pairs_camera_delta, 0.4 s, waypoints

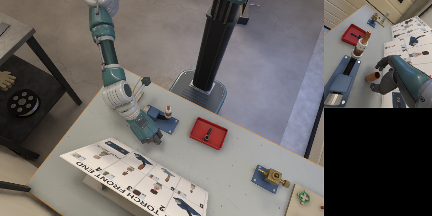R -45 93 830, 1 41 91, 73 62 -29, 47, tips 15 16 125, 23 78 125, 6 78 125, -10 40 66, -21 39 60. Camera 863, -1 -42 -91

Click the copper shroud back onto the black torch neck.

position x=+0 y=+13 z=+26 rotation rx=-0.1 ry=+0.0 rz=+0.1 grip=-13 thumb thumb_x=+0 thumb_y=+6 thumb_z=+0 index index_x=+0 index_y=-8 index_z=+0 middle middle_x=+0 middle_y=-8 middle_z=+0 ring ring_x=+0 ring_y=+0 ring_z=+0 little little_x=+1 little_y=+0 little_z=+0
